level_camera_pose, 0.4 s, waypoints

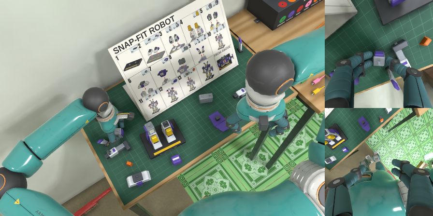R 144 606 259, 8 100 3, 100 -8 -4, 59, tips 0 -39 145, 12 37 146, -12 37 147. L -260 861 382, -1 100 3, -3 3 -100, 28, tips 0 22 145, 12 -22 146, -12 -22 146. Base. Camera 898, -11 88 47, 99 12 0
R536652315508600503600492496059t500500500i500500500m500500500 L435715345499600503497503400028t500500500i500500500m500500500 B500500500

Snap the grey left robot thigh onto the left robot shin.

L435715345499600503497503400019t500497500i500506500m500506500
